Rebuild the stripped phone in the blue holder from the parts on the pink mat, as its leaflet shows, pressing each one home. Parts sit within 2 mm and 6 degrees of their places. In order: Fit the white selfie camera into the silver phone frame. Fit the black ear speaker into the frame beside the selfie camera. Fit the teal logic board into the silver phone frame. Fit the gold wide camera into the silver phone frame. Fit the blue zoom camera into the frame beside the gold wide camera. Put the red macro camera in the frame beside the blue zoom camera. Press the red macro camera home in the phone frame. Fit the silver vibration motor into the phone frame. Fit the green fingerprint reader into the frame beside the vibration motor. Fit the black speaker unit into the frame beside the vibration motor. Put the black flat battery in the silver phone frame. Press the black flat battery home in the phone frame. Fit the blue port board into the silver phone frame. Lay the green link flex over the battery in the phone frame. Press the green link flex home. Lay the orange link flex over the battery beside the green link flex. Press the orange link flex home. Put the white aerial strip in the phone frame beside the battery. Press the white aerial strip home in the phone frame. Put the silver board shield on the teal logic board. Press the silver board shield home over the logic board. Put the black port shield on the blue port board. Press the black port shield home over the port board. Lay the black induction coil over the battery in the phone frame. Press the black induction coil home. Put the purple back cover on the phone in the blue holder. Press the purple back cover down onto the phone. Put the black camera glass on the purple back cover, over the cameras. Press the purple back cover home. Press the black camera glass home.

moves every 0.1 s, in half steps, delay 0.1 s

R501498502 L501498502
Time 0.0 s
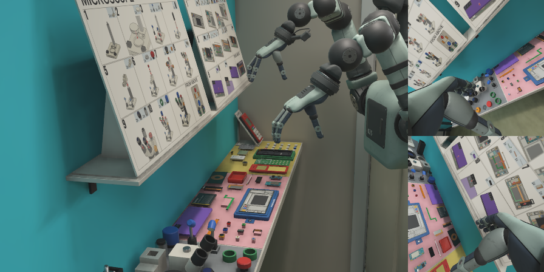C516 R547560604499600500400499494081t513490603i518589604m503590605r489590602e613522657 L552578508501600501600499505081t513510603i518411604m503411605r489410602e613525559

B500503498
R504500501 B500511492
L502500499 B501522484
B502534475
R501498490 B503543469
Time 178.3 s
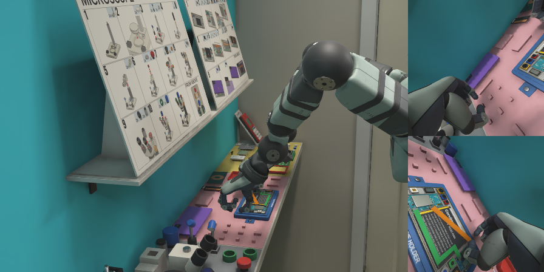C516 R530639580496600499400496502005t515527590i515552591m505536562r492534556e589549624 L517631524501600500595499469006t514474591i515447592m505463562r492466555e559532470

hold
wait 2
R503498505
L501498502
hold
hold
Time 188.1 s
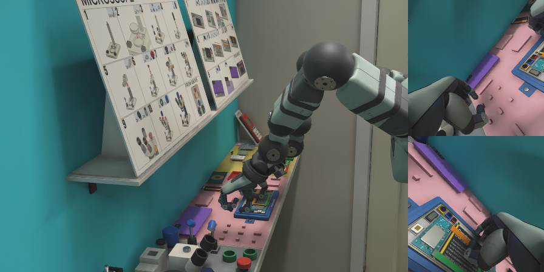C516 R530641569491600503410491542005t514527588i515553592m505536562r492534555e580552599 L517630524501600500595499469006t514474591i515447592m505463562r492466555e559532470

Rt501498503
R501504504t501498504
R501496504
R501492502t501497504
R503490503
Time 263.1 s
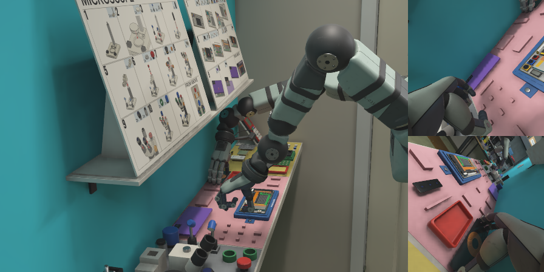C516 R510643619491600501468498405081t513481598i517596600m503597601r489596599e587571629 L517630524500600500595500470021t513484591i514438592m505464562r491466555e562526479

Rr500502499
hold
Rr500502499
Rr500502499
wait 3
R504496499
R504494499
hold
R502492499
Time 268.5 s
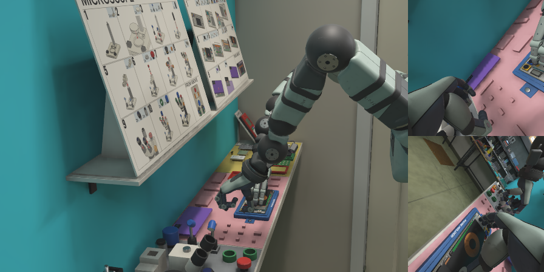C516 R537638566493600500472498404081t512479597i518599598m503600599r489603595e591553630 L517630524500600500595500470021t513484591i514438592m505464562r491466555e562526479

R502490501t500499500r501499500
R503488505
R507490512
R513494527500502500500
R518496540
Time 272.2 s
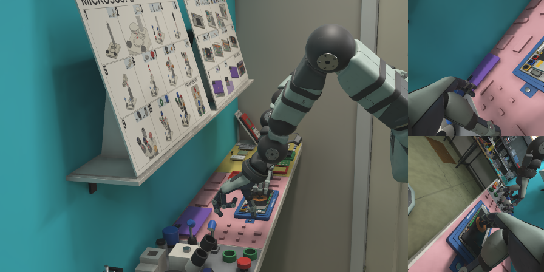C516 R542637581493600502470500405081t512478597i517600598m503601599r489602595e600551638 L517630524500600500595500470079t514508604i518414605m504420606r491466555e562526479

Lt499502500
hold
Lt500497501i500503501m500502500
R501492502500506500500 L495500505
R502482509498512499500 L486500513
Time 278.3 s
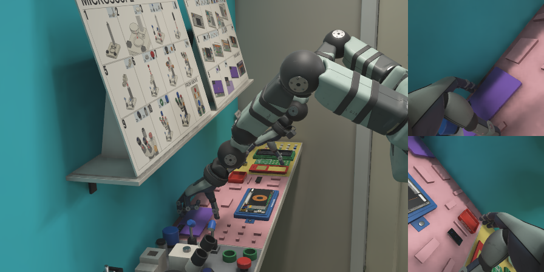C516 R543629612496600501405496530081t512478597i517600598m503601599r489602595e609543642 L492638540501600500595499469081t513507604i519414605m506414605r491466555e552540496

L489500503
hold
L502498499
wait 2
L502504501500498500500
L502510501
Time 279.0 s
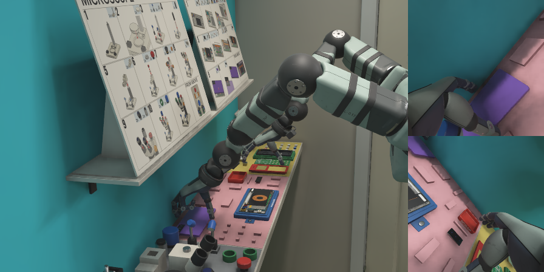C516 R543629612496600501405496530081t512478597i517600598m503601599r489602595e609543642 L491638541501600500595499469081t513507604i519414605m506414605r491466555e551541496

L502516501500498500500
L500514500
L501510498
L502506499500500500500
hold
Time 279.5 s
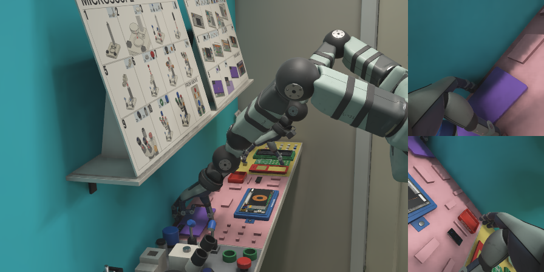C516 R543629612496600501405496530081t512478597i517600598m503601599r489602595e609543642 L491642541501600500595499470081t513507604i519414605m506414605r491466555e550543498

hold
Lt500494501i500504500m500504500
L502504499t500493501i500505500m500505500
Li500505500m500505500
L502504499500500500500t500493501i501505500m500505500
Lt500493501i501505500m500505500
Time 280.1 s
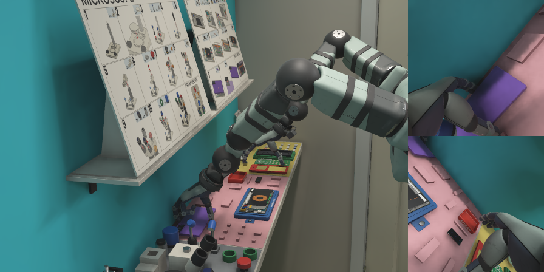C516 R543629612496600501405496530081t512478597i517600598m503601599r489602595e609543642 L491642541502600500595498470075t512506604i519420605m506419605r491466555e550543498

Lt500493501i500502500m500505500
Lt500492501i500499500m500499500
L502504499
hold
Lt501492501
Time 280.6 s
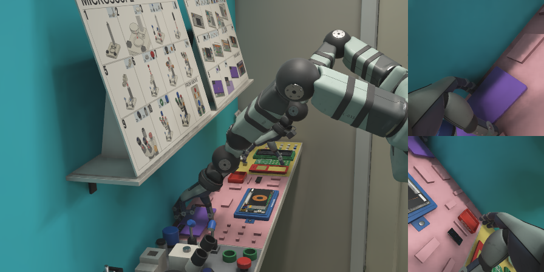C516 R543629612496600501405496530081t512478597i517600598m503601599r489602595e609543642 L491643541502600500595498470070t512502604i520420605m506420605r491466555e550544498

Lt500497500i500503500m500503500
Lt500493501i500506501m500506500r500500498
L502496499
L502490499t500492501i499506501r500500497
L508482502
L516474509r500500498
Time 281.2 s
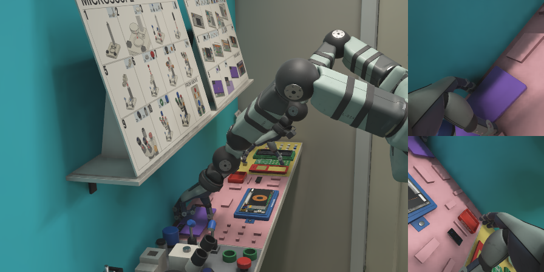C516 R543629612496600501405496530081t512478597i517600598m503601599r489602595e609543642 L491642541502600500595498470068t512502604i520421606m506421605r491466553e550543498

L536472519i500505500r500500498
L556472529
L572474539r500500498
L584480547
L590486550500502500500e524480534
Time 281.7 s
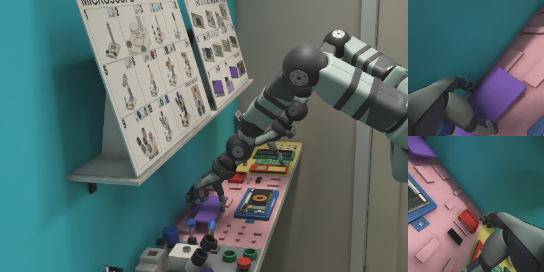C516 R543629612496600501405496530081t512478597i517600598m503601599r489602595e609543642 L502635547501600500595499470068t512502604i520421605m506421605r491466550e555536500

L592492551r500499499
L590496550
L588502548
L578508541
L563512533
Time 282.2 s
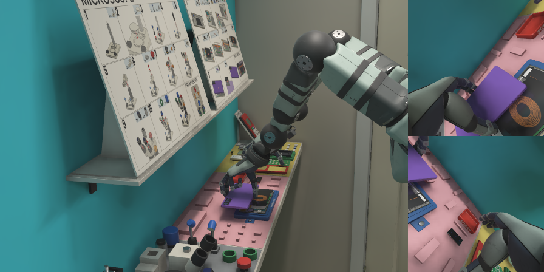C516 R543629612496600501405496530081t512478597i517600598m503601599r489602595e609543642 L525634561501600500595499469068t512502604i520421605m506421605r491465549e562531512

L542514522
L524514511
L512508503
L504502499
hold
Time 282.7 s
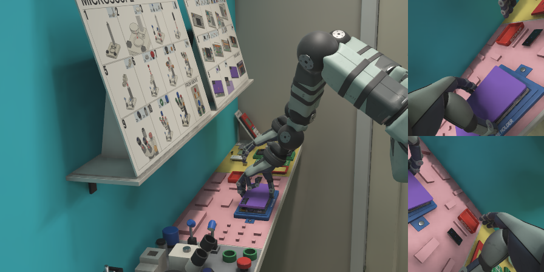C516 R543629612496600501405496530081t512478597i517600598m503601599r489602595e609543642 L535637566501600499595498469068t512502604i520421605m506421605r491465549e565532520

hold
L501502496501500502500
L501504496501498502500
L501506496
L501508498
L502508499
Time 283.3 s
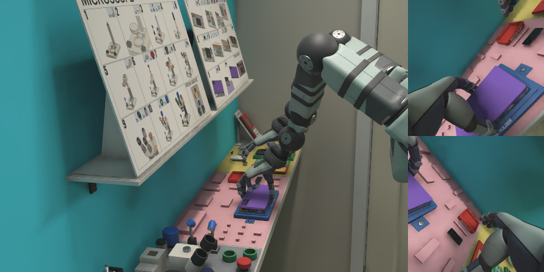C516 R543629612496600501405496530081t512478597i517600598m503601599r489602595e609543642 L535638566501600500595499470068t512502604i520421605m506421605r491465549e565533520

L502506499
hold
hold
Lt500494500i500504500m500503500r500499499
Lt500498500i500501500m500501500r500499500
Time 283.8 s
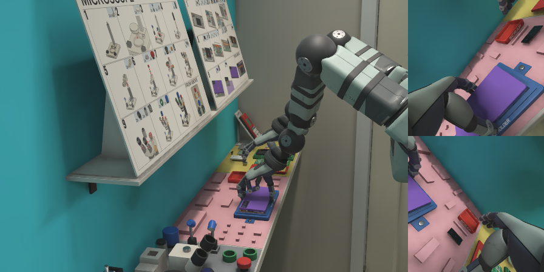C516 R543629612496600501405496530081t512478597i517600598m503601599r489602595e609543642 L535640566500600500595500470068t512502604i520421605m506421605r491465549e565534521

Lt500500501i500499500m500499500r500501500
Lt500500501r500501501
Lt500500501i500499500m500499500
Lt500501500i500499500m500499500
Lt500503500i500497500m500496500
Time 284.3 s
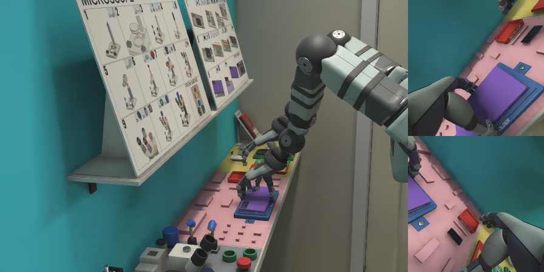C516 R543629612496600501405496530081t512478597i517600598m503601599r489602595e609543642 L535640566500600500595500470071t512504605i520420605m506420605r491466549e565534521

Lt500505499i500495500m500493500r500500502
Lt501503499i500495500m500493500r500501504
Lm500497500r500501505
L501498496
L501494496r500500502
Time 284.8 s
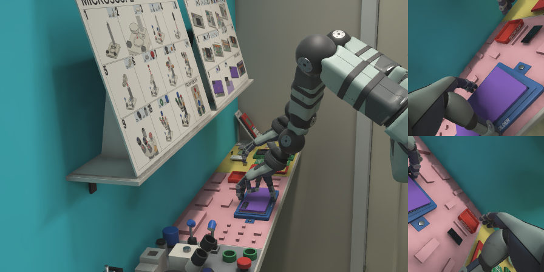C516 R543629612496600501405496530081t512478597i517600598m503601599r489602595e609543642 L535640566501600500595499470081t513507604i520414605m506413605r491467553e565534521

L499488498r500500501
L491486502
L479486507r500500501
L464488509
L456490510500502500500
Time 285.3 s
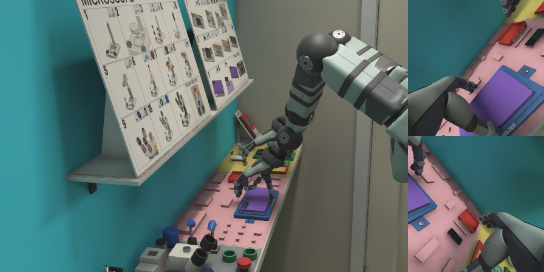C516 R543629612496600501405496530081t512478597i517600598m503601599r489602595e609543642 L533637567500600500595500470081t513508604i520414605m506413605r491467555e565533520

L460492509
L473496507
L487498502
hold
hold
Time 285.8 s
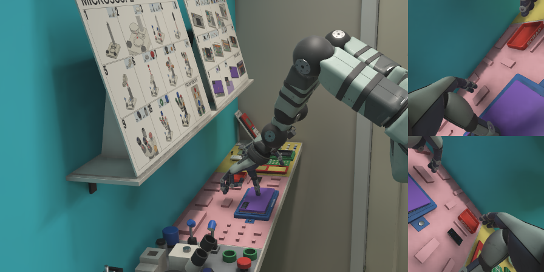C516 R543629612496600501405496530081t512478597i517600598m503601599r489602595e609543642 L524636569501600500595499469081t513508604i520414605m506413605r491467555e563535519

hold
L503502497
L503508497501500498500
L503514497
L501516498
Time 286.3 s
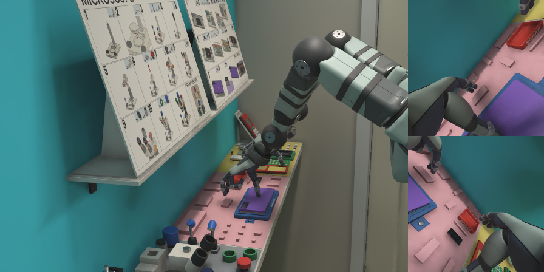C516 R543629612496600501405496530081t512478597i517600598m503601599r489602595e609543642 L524637569501600500595499469081t513508604i520414605m506413605r491467555e563535519

L501516498
L503518497
L505518497t500497501
L505516495
L505504495t501495502
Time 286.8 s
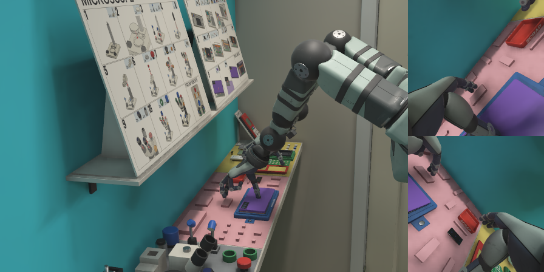C516 R543629612496600501405496530081t512478597i517600598m503601599r489602595e609543642 L524639570502600500595498470081t512511603i520414605m506413605r491467555e562537519

L505490495t501494502
L505484497
L503484497
L501488496t500501500
hold
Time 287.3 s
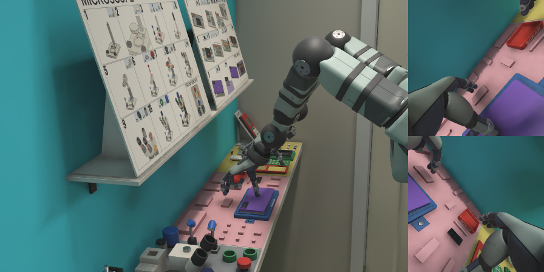C516 R543629612496600501405496530081t512478597i517600598m503601599r489602595e609543642 L524636569502600500595498469079t513505605i520414605m506413605r491467555e563535519

L501498498
Lt500501500
hold
Rt500501501i499499501m500494501r500499501
Rt502504503i498495503m500473501r499484503
Rt501507505i496491505m501445484r500447495
Rt501509505i496490505m502445467r502437472
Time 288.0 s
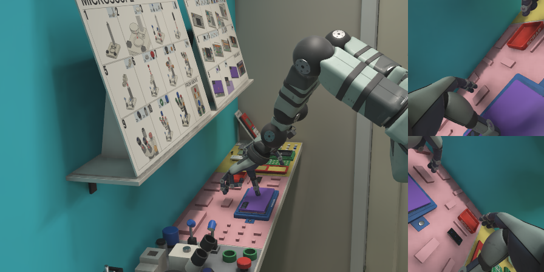C516 R543629612496600501405496530081t513479598i517599599m503592600r489598597e609543642 L524636569501600500595499469081t513507604i520414605m506413605r491467555e563534519

Rt502508504m501466468r503453458
Rt499505502m501488478
Rr501497484
Rm500499495r500500495
hold
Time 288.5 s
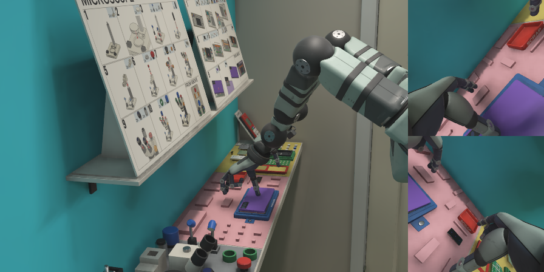C516 R543629612496600501405496530061t513489603i513589604m505537564r492534558e609543642 L524636569501600500595499469081t513507604i520414605m506413605r491467555e563534519

R501500498t500508501i500492501m500500499r500500499 L502494494
R501502496t500511498i500488497 L500484485500502500500
R499506496500502500500t500513493i500487492 L499474468
R497510495t500512488i500490488 L496468447502504501500
R495512495t500511489i500491490 L496468426502506501500
